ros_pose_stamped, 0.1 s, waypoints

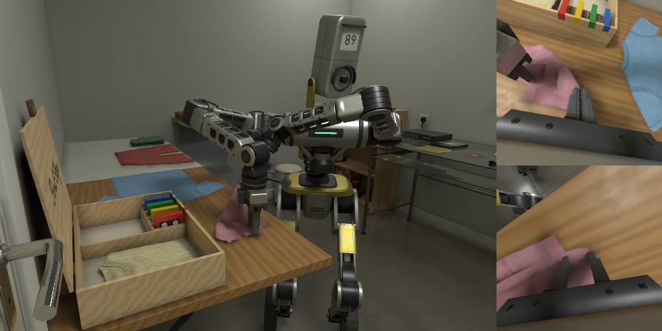R 444 -209 19, -4 -1 -100, 94 35 -4, 35. L 297 -265 99, 37 -53 -76, -81 -58 0, 2. Base. Camera 1257 -110 423, -95 -14 -27, -14 99 1
right_pose: {position: {x: 0.4437, y: -0.2094, z: 0.0185}, orientation: {x: -0.571, y: -0.821, z: 0.018, w: 0.013}}
right_gripper: {position: 0.0351}
left_pose: {position: {x: 0.2972, y: -0.2646, z: 0.0988}, orientation: {x: 0.835, y: -0.429, z: 0.304, w: 0.159}}
left_gripper: {position: 0.0022}
base: {forward: 0.0000, left: 0.0000, turn_left: 0.000}

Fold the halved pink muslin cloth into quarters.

right_pose: {position: {x: 0.4437, y: -0.2094, z: 0.0145}, orientation: {x: -0.570, y: -0.821, z: 0.017, w: 0.013}}
left_pose: {position: {x: 0.2976, y: -0.2642, z: 0.0986}, orientation: {x: 0.835, y: -0.429, z: 0.304, w: 0.159}}
left_gripper: {position: 0.0044}
base: {forward: -0.0003, left: 0.0000, turn_left: 0.000}
